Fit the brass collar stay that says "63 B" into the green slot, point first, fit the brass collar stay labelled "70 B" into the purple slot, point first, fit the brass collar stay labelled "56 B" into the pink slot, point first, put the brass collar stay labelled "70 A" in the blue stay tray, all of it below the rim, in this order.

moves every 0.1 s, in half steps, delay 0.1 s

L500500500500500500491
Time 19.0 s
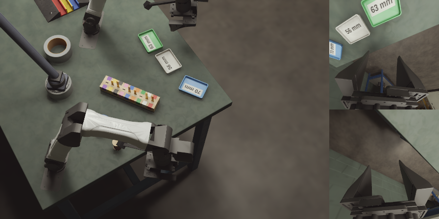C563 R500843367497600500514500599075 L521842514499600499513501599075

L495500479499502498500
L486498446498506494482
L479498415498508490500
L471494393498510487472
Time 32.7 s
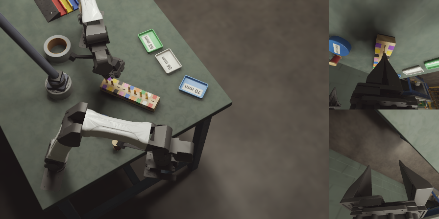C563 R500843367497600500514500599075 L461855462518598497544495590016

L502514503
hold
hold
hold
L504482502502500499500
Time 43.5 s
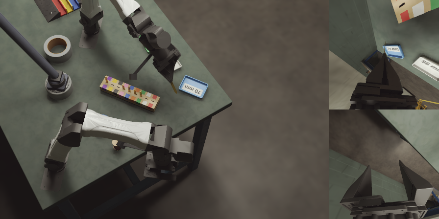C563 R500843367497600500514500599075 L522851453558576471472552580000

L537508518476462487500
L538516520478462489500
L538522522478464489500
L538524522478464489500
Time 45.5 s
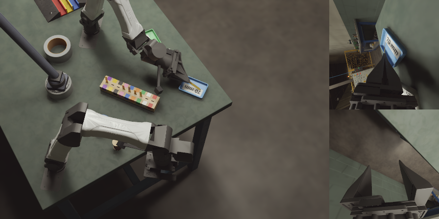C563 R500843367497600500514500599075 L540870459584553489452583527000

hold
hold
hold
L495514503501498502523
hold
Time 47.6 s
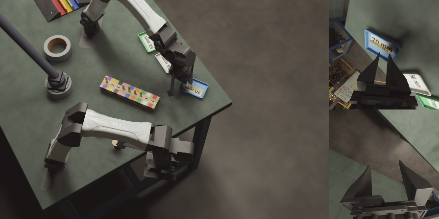C563 R500843367497600500514500599075 L537864462539592510414532541035

L478400513
L476404514
L486422508
L493448500
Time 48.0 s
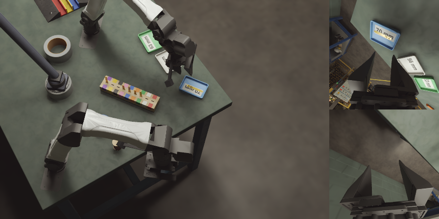C563 R500843367497600500514500599075 L533852464537592511414530541045

hold
L502480499
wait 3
L502482496495500496500
hold
hold
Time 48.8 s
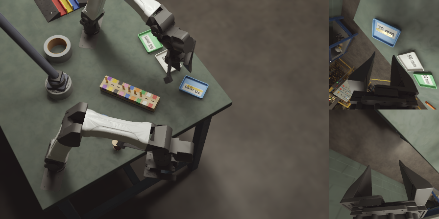C563 R500843367497600500514500599075 L533850465538592511414531541045

hold
L500484497
hold
hold
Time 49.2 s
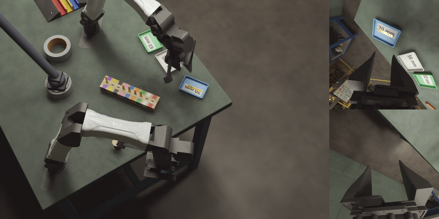C563 R500843367497600500514500599075 L533850465538592510414531541045

hold
hold
hold
hold
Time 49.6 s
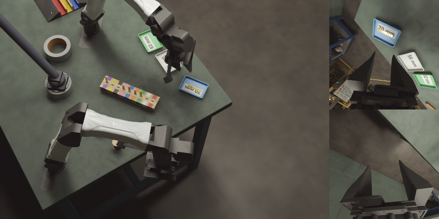C563 R500843367497600500514500599075 L533850465538592510414531541045

done
